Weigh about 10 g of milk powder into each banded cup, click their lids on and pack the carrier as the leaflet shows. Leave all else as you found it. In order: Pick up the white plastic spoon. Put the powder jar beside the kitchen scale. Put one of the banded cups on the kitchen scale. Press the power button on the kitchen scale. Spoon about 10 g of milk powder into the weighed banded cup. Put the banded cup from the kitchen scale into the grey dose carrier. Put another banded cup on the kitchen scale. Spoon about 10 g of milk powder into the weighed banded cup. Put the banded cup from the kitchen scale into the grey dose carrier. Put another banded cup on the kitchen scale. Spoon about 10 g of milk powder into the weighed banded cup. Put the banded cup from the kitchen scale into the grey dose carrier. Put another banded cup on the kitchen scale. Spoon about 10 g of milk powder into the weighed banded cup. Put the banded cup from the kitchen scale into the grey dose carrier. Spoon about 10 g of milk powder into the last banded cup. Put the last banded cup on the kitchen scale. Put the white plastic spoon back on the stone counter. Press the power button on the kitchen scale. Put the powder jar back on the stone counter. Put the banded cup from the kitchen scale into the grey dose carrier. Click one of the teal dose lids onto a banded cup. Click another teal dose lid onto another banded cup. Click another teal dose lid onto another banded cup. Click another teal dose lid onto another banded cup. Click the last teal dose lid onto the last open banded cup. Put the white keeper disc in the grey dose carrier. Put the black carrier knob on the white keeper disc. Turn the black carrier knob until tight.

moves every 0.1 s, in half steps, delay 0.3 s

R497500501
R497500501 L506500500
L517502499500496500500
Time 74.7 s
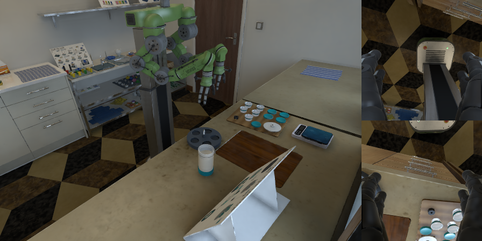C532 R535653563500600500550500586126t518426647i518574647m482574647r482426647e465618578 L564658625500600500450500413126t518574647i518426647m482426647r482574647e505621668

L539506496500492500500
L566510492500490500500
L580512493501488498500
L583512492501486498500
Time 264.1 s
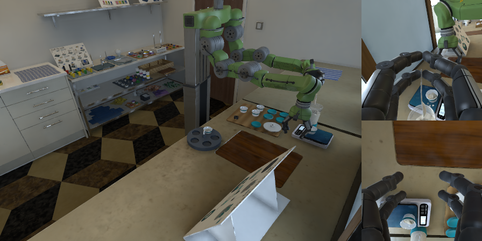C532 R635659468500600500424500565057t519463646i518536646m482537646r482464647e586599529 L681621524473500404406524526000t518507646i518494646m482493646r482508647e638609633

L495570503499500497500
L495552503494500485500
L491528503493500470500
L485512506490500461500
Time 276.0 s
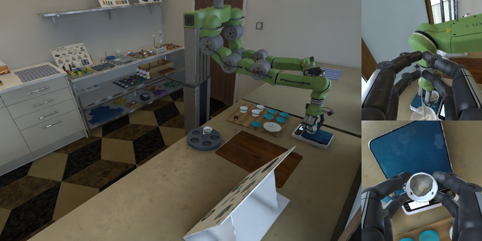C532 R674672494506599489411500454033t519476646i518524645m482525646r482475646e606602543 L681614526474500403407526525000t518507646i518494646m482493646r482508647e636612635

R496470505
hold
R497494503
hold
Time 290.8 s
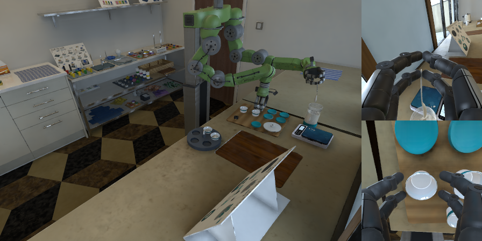C532 R628679571499600500438499422056t518464646i518536646m482537647r482464646e554630584 L681614526474500403407526525000t518507646i518494646m482493646r482508647e637612635

Rt500512500i500488500m500488500r500512500
Rt500511500i500488500m500488500r500512500
Rt500503499i500495499m500495498r500505499
Rt500505498i500492498m500490497r500509498
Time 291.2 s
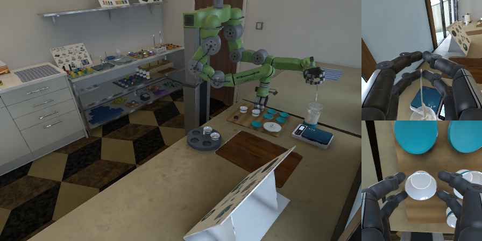C532 R628679571499600500438499422043t518471646i518530646m482530647r482470647e554630584 L681614526474500403407526525000t518507646i518494646m482493646r482508647e637612635

Rt500506498i500491497m500490497r500509497
R497490501i500492498m500491498
R497478501m500493498
R499464502
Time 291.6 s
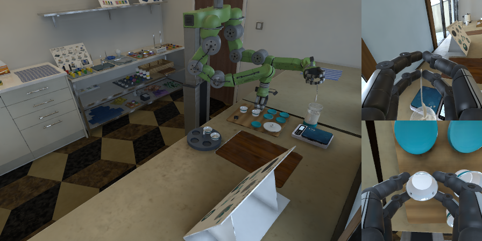C532 R628679571499600500438499422033t518475646i518524646m482525646r482475646e554630584 L681614526474500403407526525000t518507646i518494646m482493646r482508647e637612635

R499456502
R497462501e507486498
R497472501e507494498
R500484500e505498497
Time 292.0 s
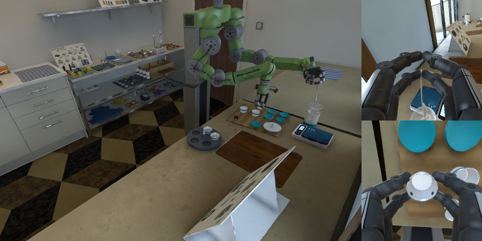C532 R628672571500600500438500422032t518476646i518524646m482525646r482476646e554627583 L681614526474500403407526525000t518507646i518494646m482493646r482508647e637612635

Re505498497
hold
hold
R506498489
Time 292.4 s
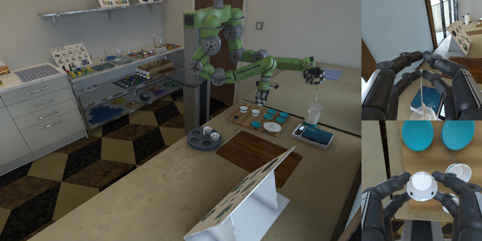C532 R628668571500600500438499422032t518476646i518524646m482525646r482476646e555626583 L681614526474500403407526525000t518507646i518494646m482493646r482508647e637612635

R515498473
R530498449499500497500
R541496427497498495500
R547496415497498495500
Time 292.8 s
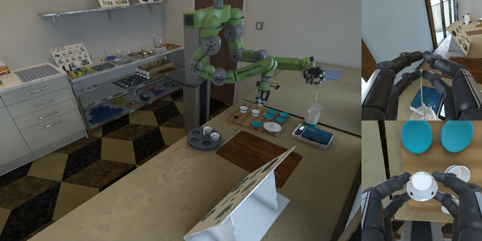C532 R630668568499600500438499422032t518476646i518524646m482525646r482476646e557626583 L681614526474500403407526525000t518507646i518494645m482493646r482508647e637612635

R551496411497500495500
R551496411
R549496411496500494500
R547496410
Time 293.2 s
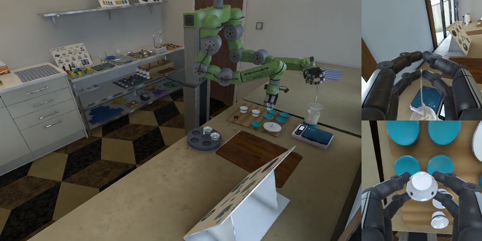C532 R640668550502600499438500421032t518476646i518524646m482525646r482476646e568624576 L681614526474500403407526525000t518507646i518494646m482493646r482508647e637612635

R547496410496500494500
R549494409496500494500
R549496409496500494500
R549496411494500492500
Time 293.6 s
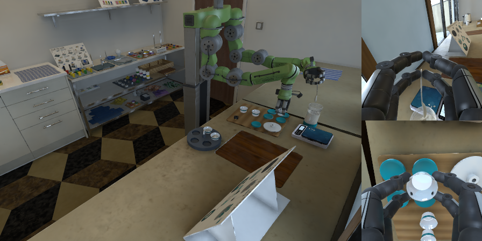C532 R651668530504600497438500421032t518476646i518524646m482525646r482476646e581621566 L681614526474500403407526525000t518507646i518494646m482493646r482508647e637612635

R552496412
R557498418496500494500
R559498423496500494500
R552502437496500494500
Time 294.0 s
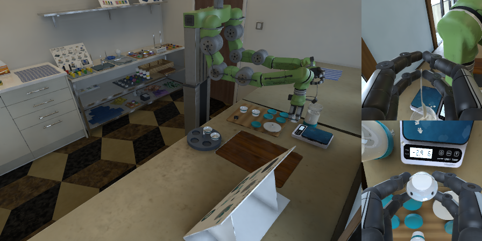C532 R662667510506600496438500421032t518476646i518524646m482525646r482476646e593614554 L681614525474500403407526525000t518507646i518494646m482493646r482508647e636612635

R541506453496500494500
R523516474
R509522492497500495500
R499524502
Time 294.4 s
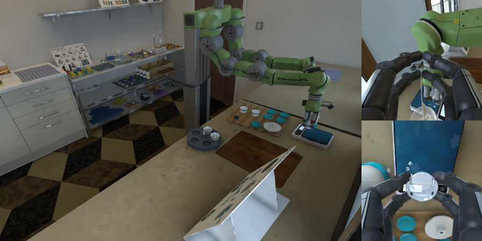C532 R673669496508600494438500421032t518476646i518524646m482525646r482476646e604603543 L681614525474500403407526525000t518507646i518494646m482493646r482508647e636612635

R497522503t500504499i500495499m500495499r500505499
Rt500501500i500498500m500498500r500502500
R497504503t500499500i500501500m500501500r500499500
Rt500498500i500502500m500502500r500498500
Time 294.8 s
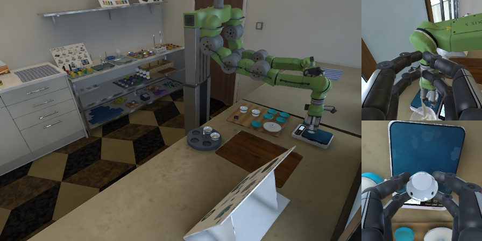C532 R675673494509599493438500421032t518476646i518524646m482524646r482476646e605603542 L681614526474500403407526525000t518507646i518494645m482493646r482508647e636612635

Rt500498500i500502500m500503500r500497500
Rt500497500i500503500m500503500r500497500
R497496503t500494500i500506500m500506500r500494500
Rt500493500i500507500m500507500r500493500
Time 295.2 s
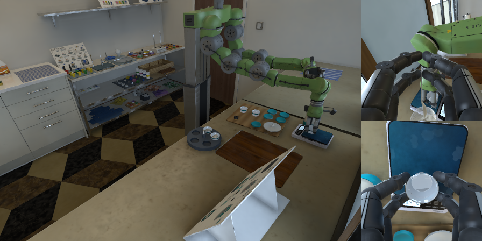C532 R675674494510599493438501421035t518474646i518526646m482526646r482475646e605604542 L681614525474500403407526525000t518507646i518494646m482493646r482508647e636612635

Rt500494501i500506501m500506501r500494501
hold
hold
Ri500501500m500501500r500499500
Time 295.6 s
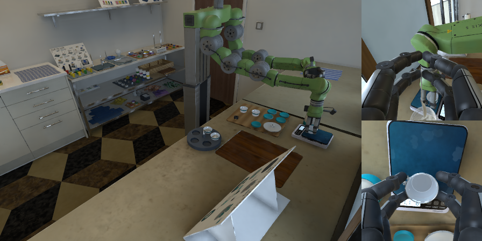C532 R675674494510599493438501421049t518467646i518532646m482533646r482468646e605604542 L681614525474500403407526525000t518507646i518494646m482493646r482508647e636612635

hold
hold
hold
hold
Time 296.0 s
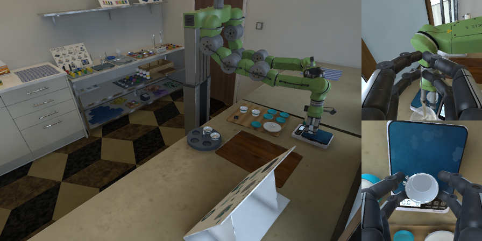C532 R675674494510599493438501421053t518466647i518534647m482535647r482466647e605604542 L681614525474500403407526525000t518507646i518494646m482493646r482508647e636612635

hold
R495496503
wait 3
R497480503 L499498504
R495464503500502500500 L501498504
R484450497502514501500 L501498504499500502500
R468450487504530499500t500498500i500502500m500502500r500498500
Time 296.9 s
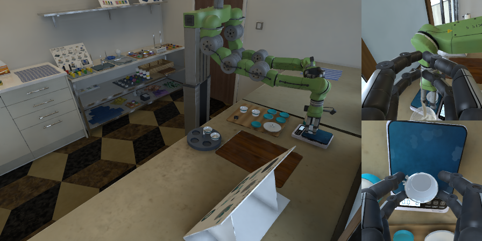C532 R675674494510599493438501421053t518466647i518534647m482535647r482466647e605604543 L681614525474500403407526525000t518507646i518494646m482493646r482508647e636612635

R453462472506550500500
R441482463508566501500i500502500r500498500
R435488460508572501500
R435490460508572503500
